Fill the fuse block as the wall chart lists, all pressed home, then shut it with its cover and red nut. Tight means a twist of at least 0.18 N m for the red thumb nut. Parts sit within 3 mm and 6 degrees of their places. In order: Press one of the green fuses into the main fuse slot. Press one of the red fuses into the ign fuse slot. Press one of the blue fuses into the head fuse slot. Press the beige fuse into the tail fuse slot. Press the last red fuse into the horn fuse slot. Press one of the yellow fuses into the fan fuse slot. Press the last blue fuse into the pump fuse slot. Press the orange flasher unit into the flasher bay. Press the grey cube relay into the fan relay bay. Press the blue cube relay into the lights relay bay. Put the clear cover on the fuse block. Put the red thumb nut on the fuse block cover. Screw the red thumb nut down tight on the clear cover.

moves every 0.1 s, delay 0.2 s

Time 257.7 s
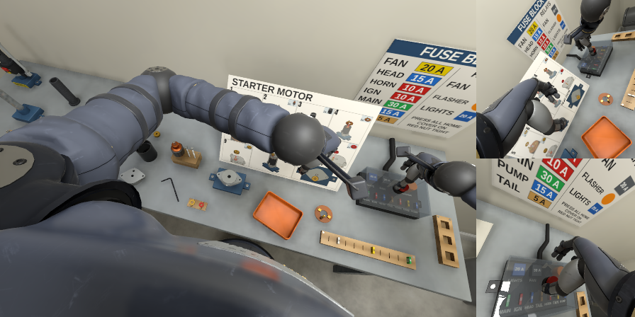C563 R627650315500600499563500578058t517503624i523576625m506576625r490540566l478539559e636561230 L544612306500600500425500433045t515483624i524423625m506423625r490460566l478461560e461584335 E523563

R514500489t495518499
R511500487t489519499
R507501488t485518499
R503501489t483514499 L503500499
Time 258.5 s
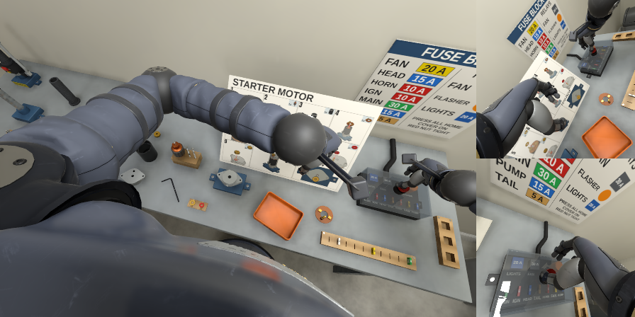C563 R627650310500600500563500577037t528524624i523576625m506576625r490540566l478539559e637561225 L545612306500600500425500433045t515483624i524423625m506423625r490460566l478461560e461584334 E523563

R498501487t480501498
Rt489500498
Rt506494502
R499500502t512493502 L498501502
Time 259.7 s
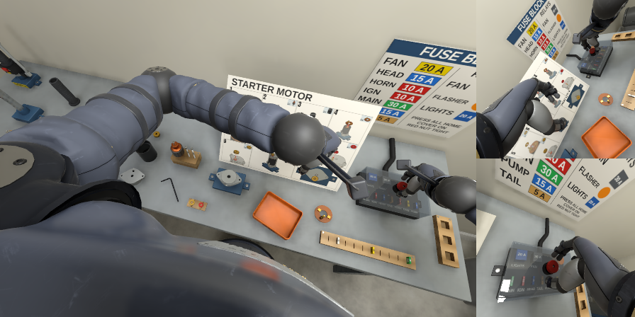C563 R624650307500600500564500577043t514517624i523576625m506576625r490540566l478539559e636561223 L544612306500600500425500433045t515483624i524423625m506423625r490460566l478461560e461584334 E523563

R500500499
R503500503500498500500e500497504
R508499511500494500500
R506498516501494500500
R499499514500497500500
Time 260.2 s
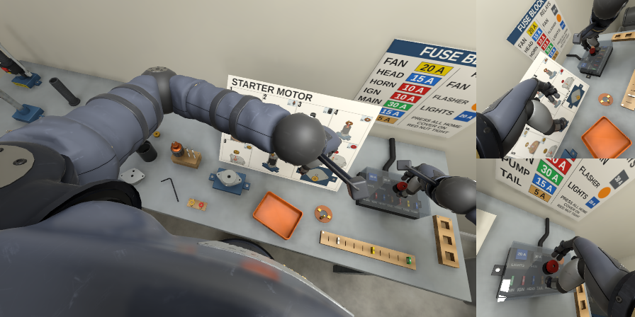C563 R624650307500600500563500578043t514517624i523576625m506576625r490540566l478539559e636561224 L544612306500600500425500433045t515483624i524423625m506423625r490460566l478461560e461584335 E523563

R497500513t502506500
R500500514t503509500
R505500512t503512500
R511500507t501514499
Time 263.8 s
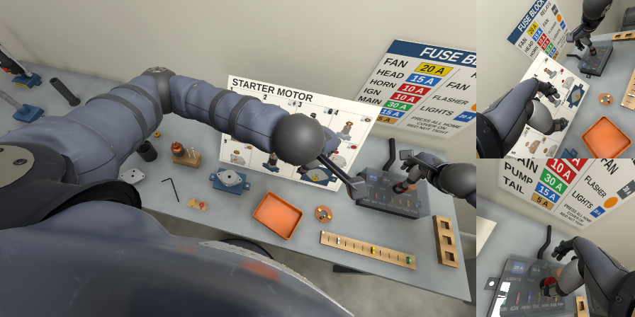C563 R628650315500600500558500582064t518497624i523576625m506576625r490540566l478539559e637560229 L544612306500600500425500433045t515483624i524423625m506423625r490460566l478461560e461584335 E523563

R508500490t495525500
R503500492t493526499
R498501496t492526498 L503500500
R494500502t491525497
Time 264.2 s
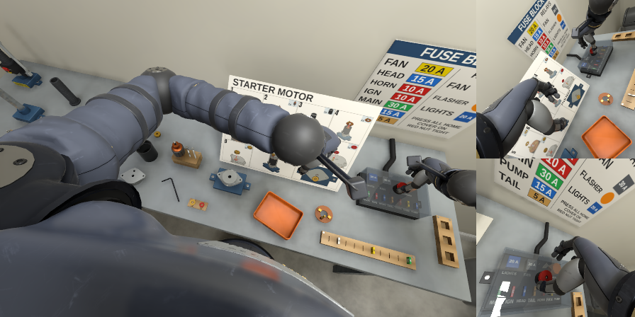C563 R630650311499600500558500582059t527502624i523576625m506576625r490540566l478539559e637560225 L544612306500600500425500433045t515483624i524423625m506423625r490460566l478461560e461584335 E523563

R492500501t490523497
R491500494t492521496
R494500491t495517497
R498500495
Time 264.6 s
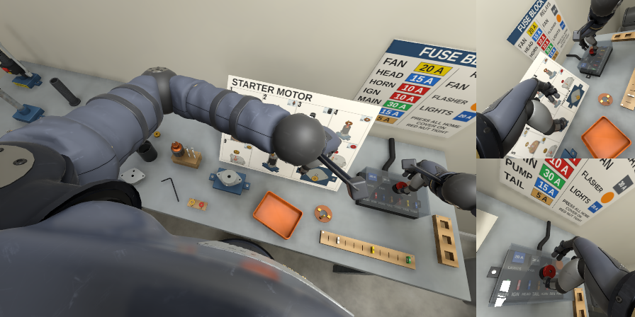C563 R626650309500600500558500582043t516518624i523576625m506576625r490540566l478539559e637560224 L544612306500600500425500433045t515483624i524423625m506423625r490460566l478461560e461584335 E523563

Rt499505499
Rt500501500
Rt500498500
R501497501t501495501
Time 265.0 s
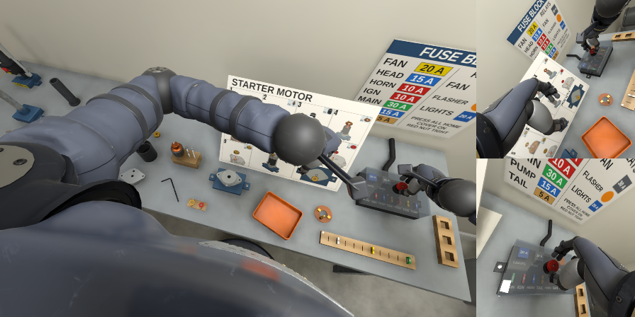C563 R624651306500600500558500582031t512530622i523576625m506576625r490540566l478539559e637561222 L544612306500600500425500433045t515483624i524423625m506423625r490460566l478461560e461584335 E523563

R501494500t501494501
R500491500t502493501
R500491499t502493501
Rt502494501
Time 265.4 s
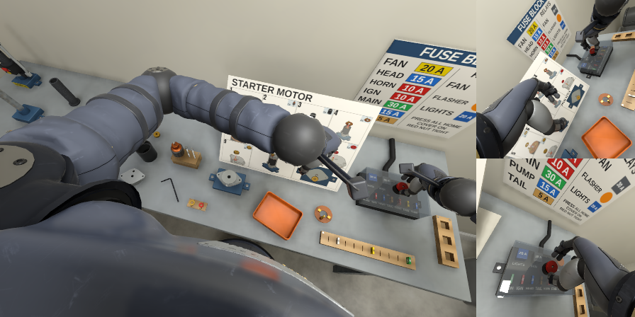C563 R624649306500600500558500581035t513526623i523576625m506576625r490540566l478539559e637560221 L544612306500600500425500433045t515483624i524423625m506423625r490460566l478461560e461584334 E523563

R500503500
R500508501t500498500
R500510500
R500507500
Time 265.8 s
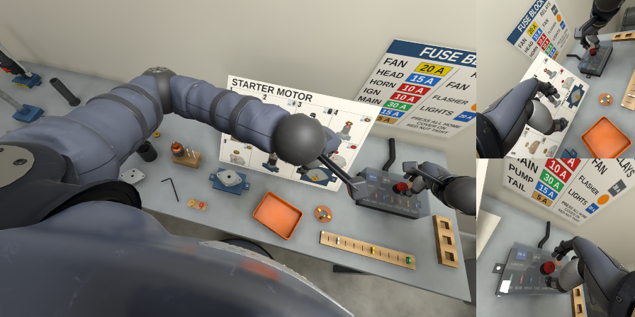C563 R624648306500600500558500581043t515518625i523576625m506576625r490540566l478539559e637559221 L544612306500600500425500433045t515483624i524423625m506423625r490460566l478461560e461584334 E523563

R499503500
hold
hold
hold
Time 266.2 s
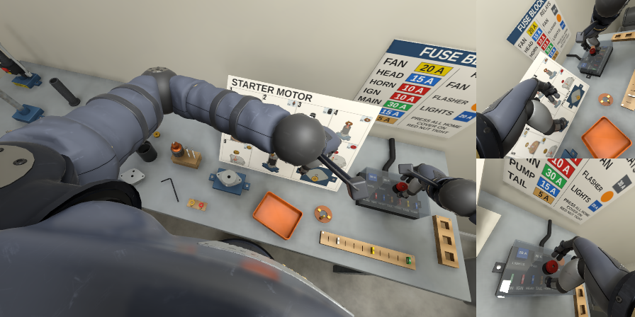C563 R624651306500600500558500581044t515517624i523576625m506576625r490540566l478539559e637561222 L544612306500600500425500433045t515483624i524423625m506423625r490460566l478461560e461584334 E523563

hold
hold
R499500501
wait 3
Rt500505500i500496500m500495500
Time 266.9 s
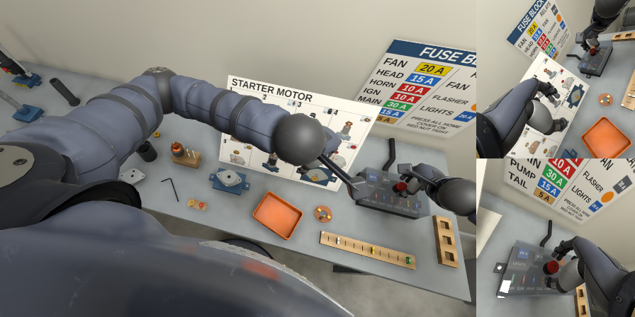C563 R624651307500600500558500581044t515517624i523576625m506576625r490540566l478539559e637561222 L544612306500600500425500433045t515483624i524423625m506423625r490460566l478461560e461584334 E523563

hold
R500499500t500505500m500495500
Rt500504500i500496500m500495500
Rt500504500m500495500
R500500500t500504500i500497500m500495500
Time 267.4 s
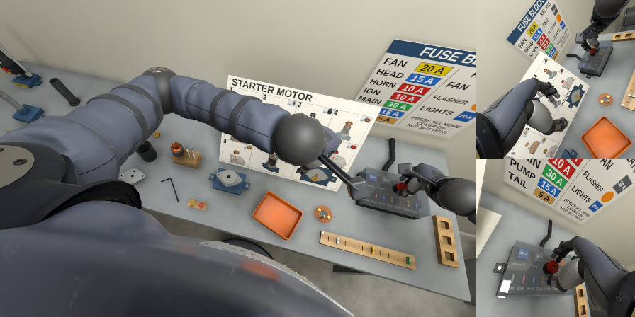C563 R624651307500600500558500581035t515522624i523572625m506571625r490540566l478539559e636561222 L544612306500600500425500433045t515483624i524423625m506423625r490460566l478461560e461584334 E523563

Rt500504500i500497500m500495500
Rt500504500i500497500m500495500
Rt500505500i500497501m500495500
Rt500499500i500497501m500500499
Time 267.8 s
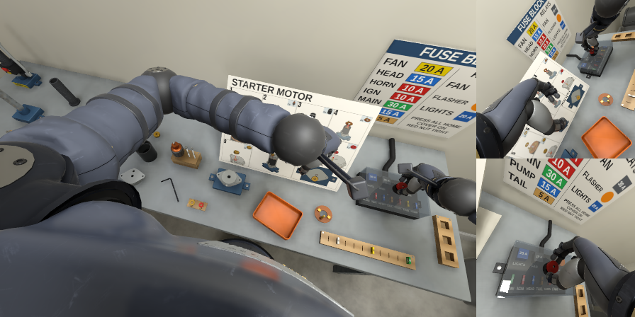C563 R624651307500600500558500581024t515527625i523567625m506564625r490540566l478539559e637561222 L544612306500600500425500433045t515483624i524423625m506423625r490460566l478461560e461584334 E523563

Ri500495500m500501499
Ri500493499
Rt500508498i500496499m500496499
Rt501520495i499492497m500491497r500501498l501500498
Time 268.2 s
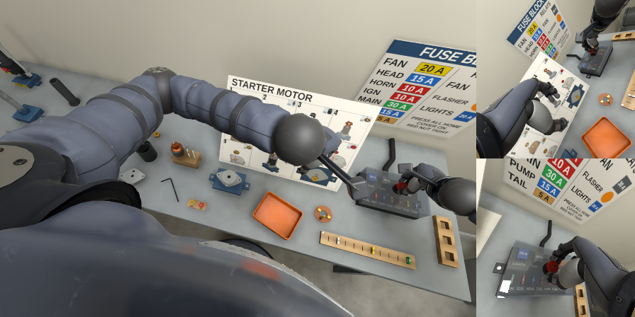C563 R624651307500600500558500581023t515526625i524565626m506565625r490540566l478539559e637561222 L544612306500600500425500433045t515483624i524423625m506423625r490460566l478461560e461584334 E523563

Rt503529490i498486495m499487495r500500497
Rt502523493i498488496m499490496r500500497l501500497
R500500500500507500500t502520493r500500497e500499506
R500500500500519500500r500500497l501500498
R500500500500529500500r500500497l500500498
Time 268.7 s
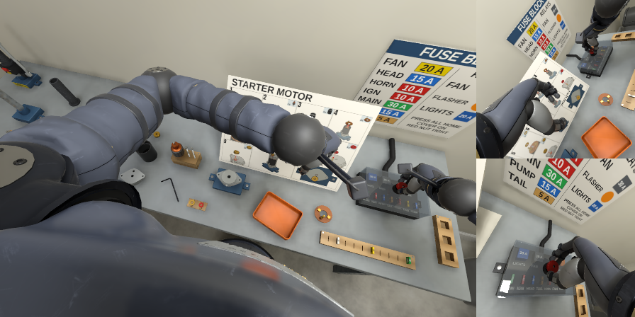C563 R624651307500600500558500581018t515529624i524563625m506562625r490540563l479539557e636561222 L544612306500600500425500433045t515483624i524423625m506423625r490460566l478461560e461584334 E523563

R500500500499537500500
R500500500499541500500t504522493r500501497l500500498e493511531
R500500500500542499500l500501498
R500499500500542499500t504525491i498486495m500489495r500501498l500501498
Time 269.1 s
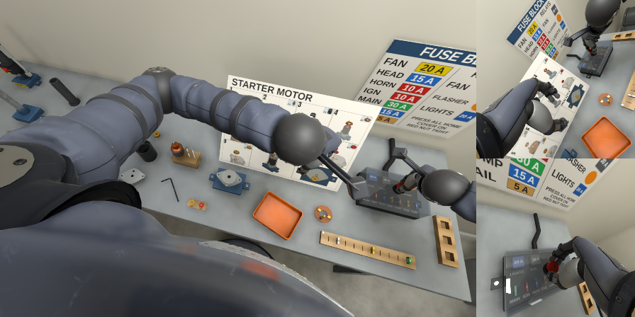C563 R624651307500600500581500559019t514529624i524563625m505562625r490540560l479539555e635564230 L544612306500600500425500433045t515483624i524423625m506423625r490460566l478461560e461584334 E523563

R500499500499542500500t504528490i497485495m500488495r499501498
R500499500499538500500t504529489i497485494m500487494l500501499e489511524
R500499500500531500500t504526491i497486495m500488495r500501499l500501499
R500499500500524500500t503520493i498489496m500491496r500502499
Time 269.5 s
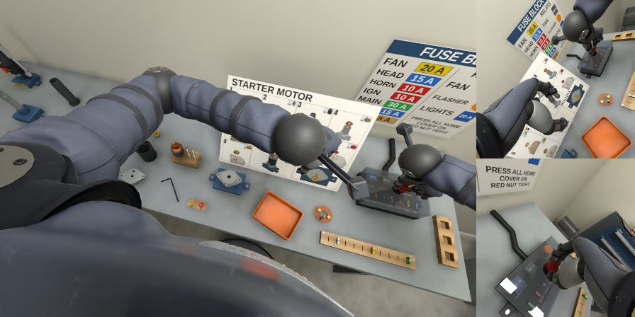C563 R624651307500600500600500499018t514529624i524563625m506562625r490541557l479540552e631570242 L544612306500600500425500433045t515483624i524423625m506423625r490460566l478461560e461584334 E523563

R500499500500517500500t504522493i498488496l500501499
R500499500500510500500t504521493i499489496
R500499500500504500500
hold
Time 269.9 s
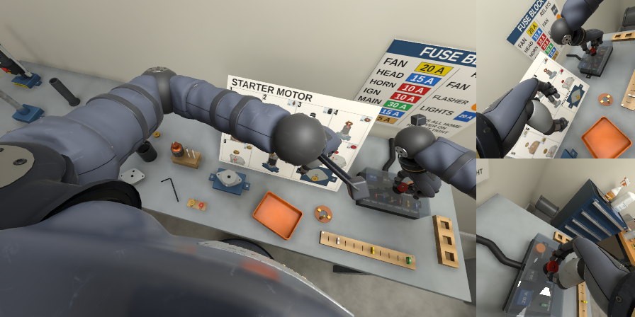C563 R624651307500600500589500454019t514529624i523563625m506562625r490543556l478542551e627574248 L544612306500600500425500433045t515483624i524423625m506423625r490460566l478461560e461584334 E523563

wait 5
Rt502511497i499494498m500495498
Rt500501500i500499500m500499500
Rt500499500i500502500m500501500
R500499500t500498500i500503500m500503500
Rt500497500i500504500m500504500
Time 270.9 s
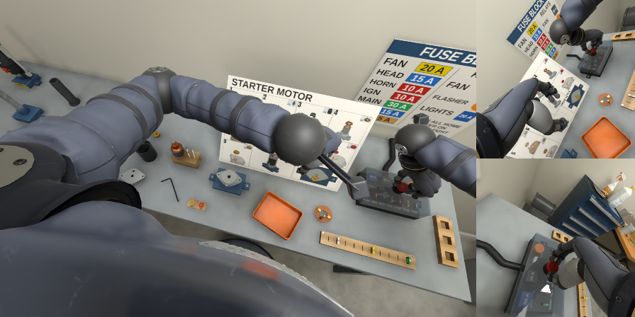C563 R624650307500600500587500451021t514527625i525564625m506563625r490543556l478542551e627574249 L544612306500600500425500433045t515483624i524423625m506423625r490460566l478461560e461584334 E523563

Rt501496500i500505500m500505500r500499502l500499501
Rt501497500i499504500m500504500r500496504l501497503
Rt501499500r500499505l501498505
Rr500499503
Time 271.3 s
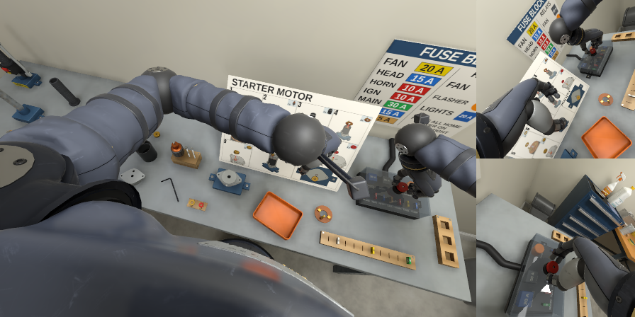C563 R624650307500600500587500451030t514523624i525569625m506568625r490542557l478541551e627574249 L544612306500600500425500433045t515483624i524423625m506423625r490460566l478461560e461584334 E523563

Rm500501500r500501504l500500502
Rl500500502
Rr500501503
Rr500500502l500500502
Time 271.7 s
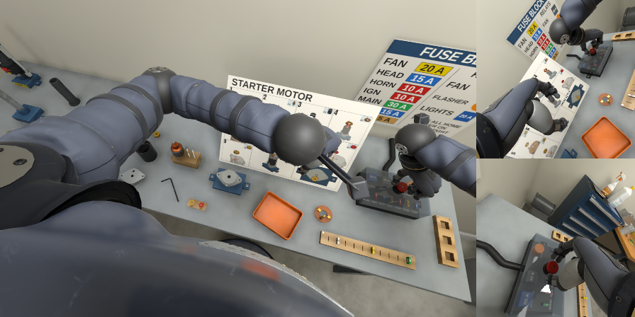C563 R624650307500600500587500451032t515523624i524570625m506570625r490541562l478540556e627574249 L544612306500600500425500433045t515483624i524423625m506423625r490460566l478461560e461584334 E523563

hold
Rr500499501l501500502
Rr500499501
hold
R499500500
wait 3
R500500500500480500500e506492492
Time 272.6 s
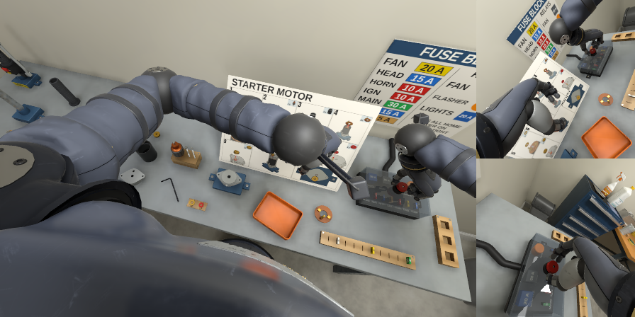C563 R624650307500600500587500451032t515523624i524570625m506571625r490540566l479540559e627574249 L544612306500600500425500433045t515483624i524423625m506423625r490460566l478461560e461584334 E523563

R500500500500460500500
R500500499500452500500
R500500498500452500500e514484469
R500499499501452500500
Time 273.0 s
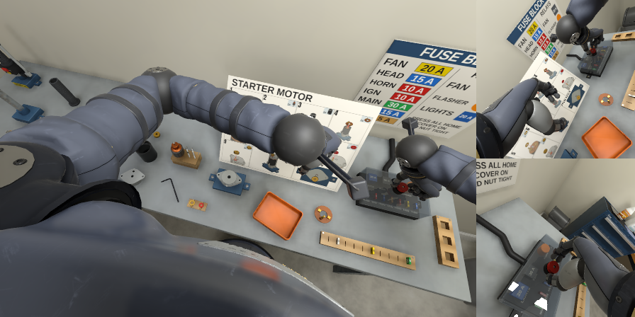C563 R624651307500600500598500479032t515523624i524570625m506571625r490540566l479540559e630571244 L544612306500600500425500433045t515483624i524423625m506423625r490460566l478461560e461584334 E523563

R500499500501452500500
R500500500500452500500e509483466
R500500500500455501500
R500499500501472501500
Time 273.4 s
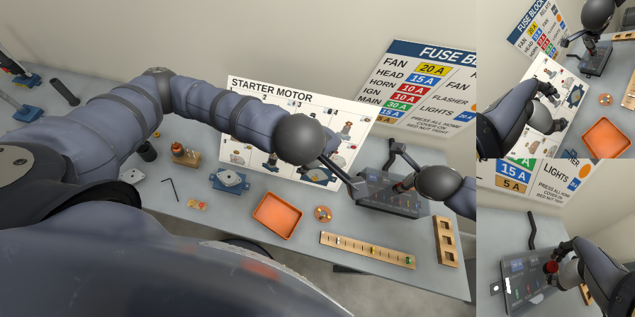C563 R624651307501600500582500557032t515523624i524570625m506571625r490540566l479540559e635565230 L544612306500600500425500433045t515483624i524423625m506423625r490460566l478461560e461584334 E523563

R500499500501490500500
hold
R500500501
hold
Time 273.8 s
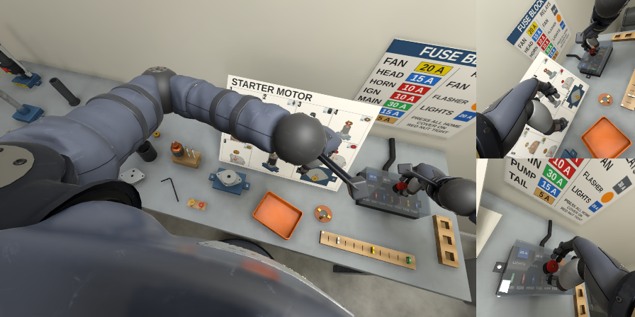C563 R624650307501600500557500582032t515523624i524570625m506571625r490540566l479540559e637560223 L544612306500600500425500433045t515483624i524423625m506423625r490460566l478461560e461584335 E523563

hold
Rt500505500i500495500m500495500
hold
Rt500505500i500495500m500495500
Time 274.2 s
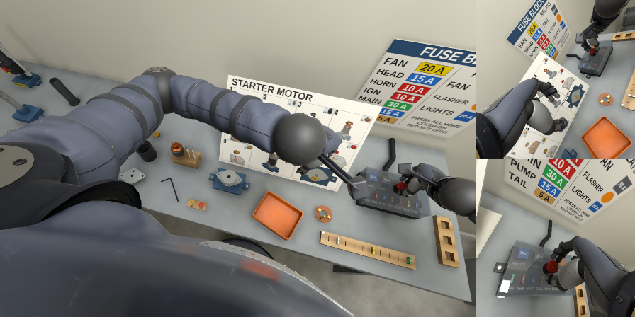C563 R624650307500600500558500582032t515523624i524570625m506571625r490540566l479540559e637560222 L544612306500600500425500433045t515483624i524423625m506423625r490460566l478461560e461584334 E523563

Rt500502500i500495500m500495500
Rt500499500i500495500m500495500
Rt501506498i500498499m500498499
Rt502518495i499494498m500494497r500500498l500500498
Rt503528490i498489496m499490495r500500497
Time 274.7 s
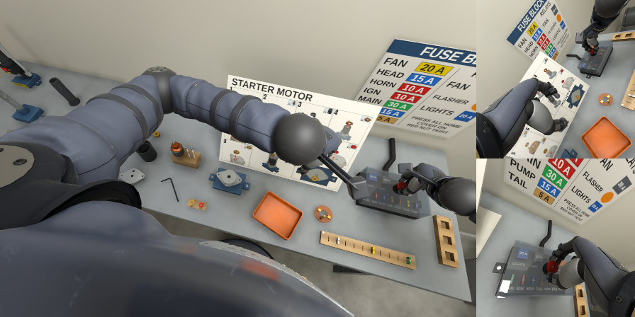C563 R624650307501600500558500582022t515526625i524563626m506563626r490540566l479540559e637560222 L544612306500600500425500433045t515483624i524423625m506423625r490460566l478461560e461584334 E523563

R500500500500507500500t504530489i498486495m499488494r500500497l501500497
R500500500500519500500t504529489i497485495m499487494r500500497
R500499501500530500500r500500497l501500498
R500500501500537500500r500500497l500500498e495510526
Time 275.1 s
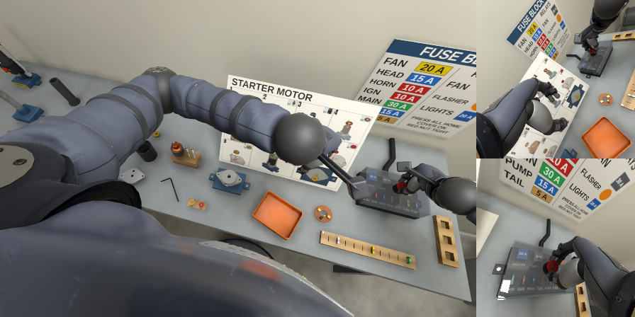C563 R624650307500600500564500577018t514530624i524563625m506563624r490540562l479540557e637561223 L544612306500600500425500433045t515483624i524423625m506423625r490460566l478461560e461584335 E523563

R501500500500541500500i498485495r500500497l500500498
R501499500499542500500
R501499500499542500500m500488495r500501498l500501498e489513532
R501500500499542499500
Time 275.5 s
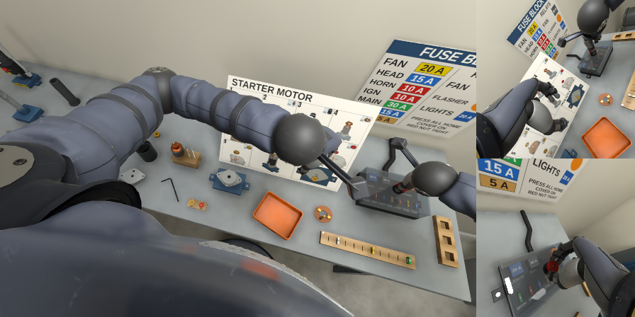C563 R624651307500600501595500531018t513530624i524563625m506563624r490540559l479540554e634566233 L544612306500600500425500433045t515483624i524423625m506423625r490460566l478461560e461584334 E523563

R500499500499538499500
R500499500500532500500t506529489r499501499l500501499
R500500499500524500500
R500499499500517500500e495502511
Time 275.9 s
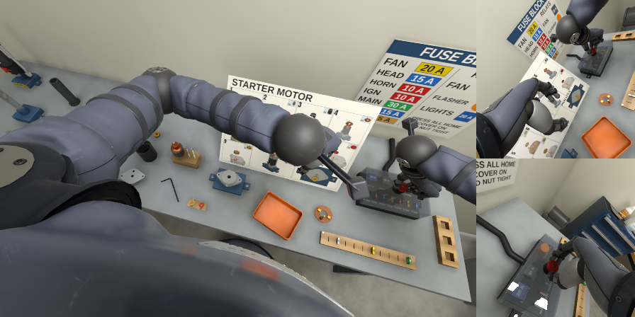C563 R624651307500600500598500478018t513530624i524563625m506563625r491541558l479541552e630572245 L544612306500600500425500433045t515483624i524423625m506423625r490460566l478461560e461584334 E523563

R500499499500511500500t508529489m499487494r500501499l500500499
hold
hold
hold
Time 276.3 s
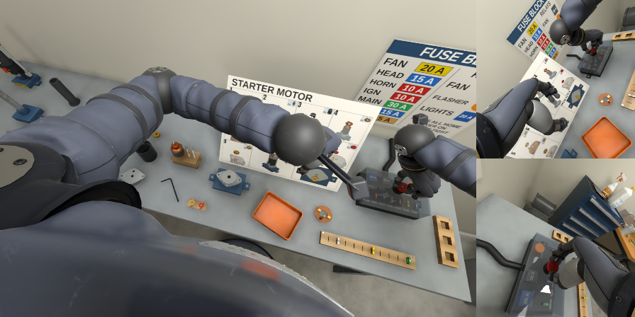C563 R624651307500600500587500451018t512530624i524563625m506563625r490542556l478541551e627573249 L544612306500600500425500433045t515483624i524423625m506423625r490460566l478461560e461584334 E523563

Rt504515496i499493498m500493498
Rt499500500i500499500m500500501
Rt500499500i500501500m500501500
Rt500498500i500503500m500503500
R500500500t500497499i500504499m500504499
R500500500t501495500i500506500m500505500r500499502l500499501
Rt502497500r500497503l501497503
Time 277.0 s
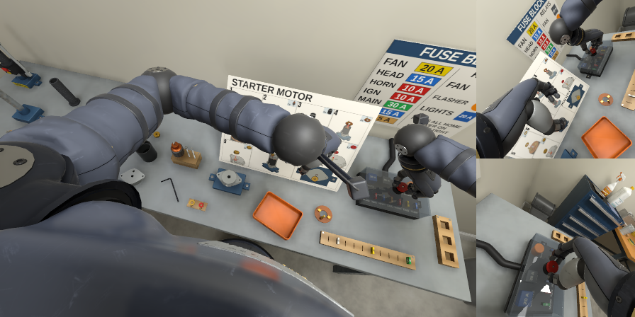C563 R624650307500600500587500451023t512527624i524564625m506565625r490542556l478541551e627573249 L544612306500600500425500433045t515483624i524423625m506423625r490460566l478461560e461584334 E523563

Ri499503500r500499506l501498505
Rt502500500r500499504
Rm500501500r500500503
Rr500500502l500500502
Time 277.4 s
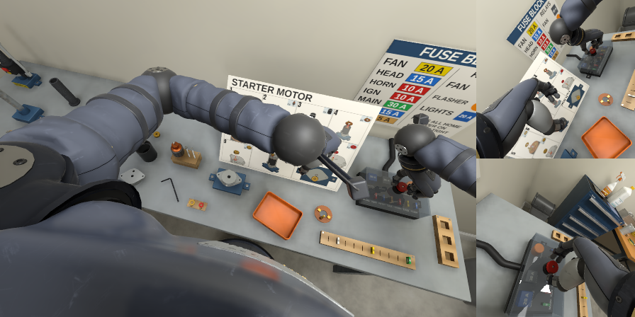C563 R624651307500600500587500451032t514523624i524570625m506570625r490540560l479539554e627573249 L544612306500600500425500433045t515483624i524423625m506423625r490460566l478461560e461584334 E523563

Rr500500502
Rr500500502l500500502
R500500500500492500500r500500502
R500500500500478500500r500500502l501500502
R500500500500468500500
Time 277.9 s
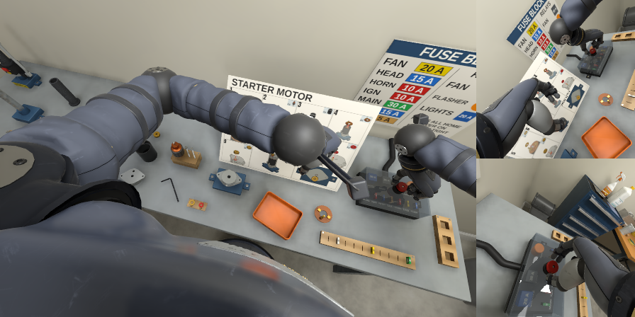C563 R624651307500600500588500452033t515523624i523571625m506570625r490540564l478539558e627573249 L544612306500600500425500433045t515483624i524423625m506423625r490460566l478461560e461584334 E523563

R500500499500465500500
R500499499500465500500e511487478
R500499500500465500500
R499500500500473500500
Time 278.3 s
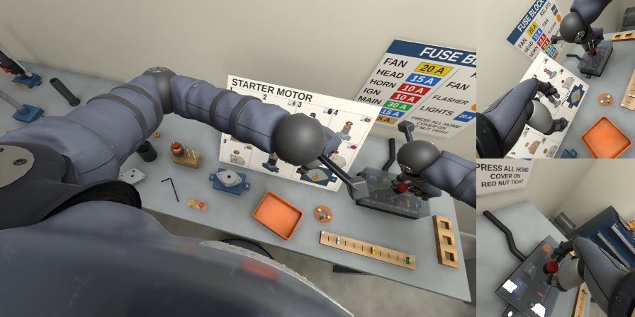C563 R624651307500600500600500498033t515523624i523571625m506570625r490540566l479539560e631571242 L544612306500600500425500433045t515483624i524423625m506423625r490460566l478461560e461584334 E523563

R499500499500488500500
hold
R500500501501500500500
hold
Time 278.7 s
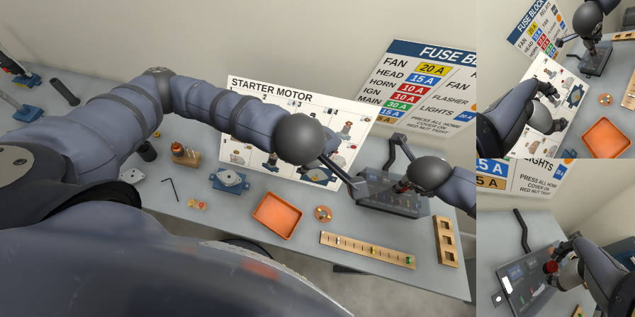C563 R624650307500600499596500529033t515523624i523571625m506571625r490540566l479539560e633567235 L544612306500600500425500433045t515483624i524423625m506423625r490460566l478461560e461584335 E523563

hold
Rt500504500i500496500m500495500
hold
Rt500504500i500496500m500495500
Rt500504500i500496500m500495500
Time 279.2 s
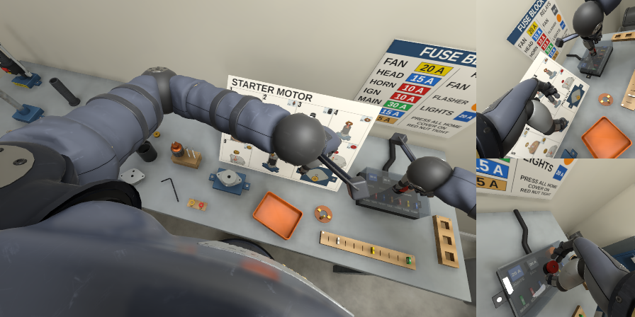C563 R624650307500600500596500529031t515524624i523570625m506569625r490540566l479539560e634567235 L544612306500600500425500433045t515483624i524423625m506423625r490460566l478461560e461584334 E523563

Rt500499500i500496500m500495500
Ri500496500m501500500
Rt500505499i500499500m500497499
Rt501517496i499494498m500492497r500500498l500501498
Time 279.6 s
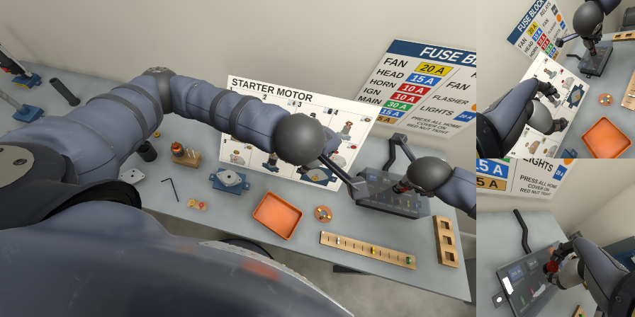C563 R624650307500600500596500528023t515526624i524564625m506564626r490540566l479539560e634567235 L544612306500600500425500433045t515483624i524423625m506423625r490460566l478461560e461584334 E523563

Rt502527491i498489496m499487494r500500497l500500497
Rr500500497l501500497
R500500500500506500500i498488496m499487494r500500497l501500497
R500500500500516500500t503524492r500500497
R500500500499526500500t504526491i498488496m500486494r500500497l500500498e493507520
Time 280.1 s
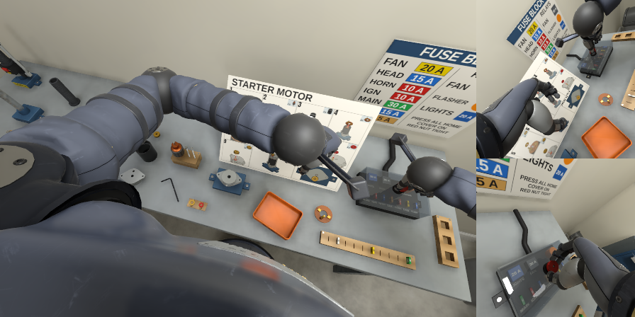C563 R624651307500600500596500529019t514529624i523563625m506563625r490540563l479539557e634567235 L544612306500600500425500433045t515483624i524423625m506423625r490460566l478461560e461584334 E523563

R501500499499533500500t505529489i498487495m500485493r500500497l500500498
R500500498500533500500m499484493l500501498
R500499498500528500500t508529489i499489496r500501498l500501498
R499499498499522500500r500501498e493504515
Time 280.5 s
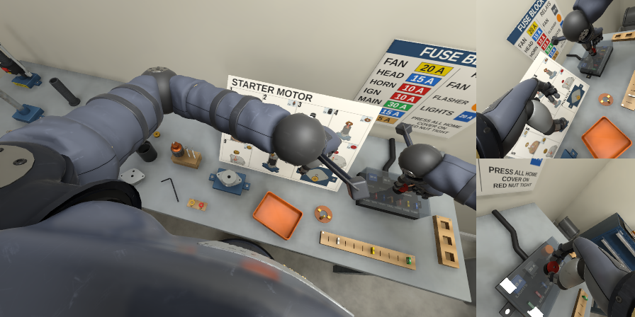C563 R624651307500600500600500494018t511529624i523561624m507563625r490540560l479539554e631570242 L544612306500600500425500433045t515483624i524423625m506423625r490460566l478461560e461584334 E523563

R499499498500516500500
R499500498500510500500t510529489m499483492r499501499l500501499 L499500499
hold
hold
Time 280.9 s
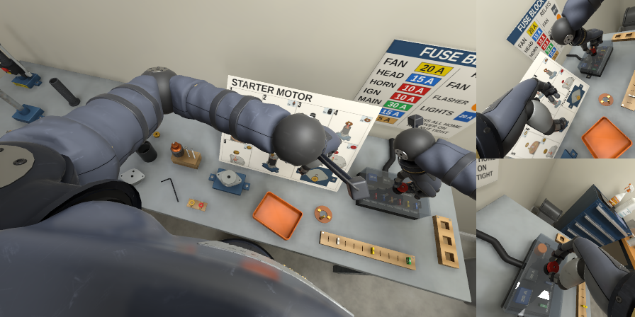C563 R624651307500600500593500463018t510529624i524560624m506564626r490541557l479540552e628573248 L544612306500600500425500433045t515483624i524423625m506423625r490460566l478461560e461584334 E523563

Rt512529489r500501499
hold
hold
R500499499
